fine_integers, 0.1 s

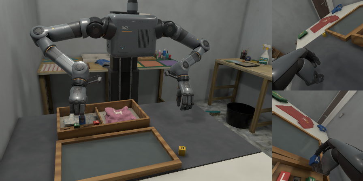R 462 -358 110, 16 -5 -99, 95 -27 17, 11, tips 17 25 124, 25 62 125, 6 45 63, -14 42 57. L 407 179 76, 0 -9 -100, -100 5 0, 33, tips 17 -22 124, 26 -71 124, 6 -71 125, -15 -71 121. Base. Camera 1271 -412 541, -88 33 -36, 34 94 4
46232,-35808,10993,23936,18112,1526,1137,1661,2537,12371,2483,6187,12529,560,4460,6313,-1351,4234,5652,40702,17855,7554,21171,-22264,1027,3256,1703,-2207,12385,2570,-7078,12447,560,-7147,12477,-1474,-7105,12106,0,0,0

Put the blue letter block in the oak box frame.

43671,-40392,10506,23885,18134,1472,0,1835,3716,12140,2385,5103,12202,560,4469,6315,-1338,4238,5644,40713,17878,7537,21176,-22265,1023,3277,1698,-2140,12395,2577,-7105,12492,560,-7124,12426,-1435,-7168,12057,1,-1,0
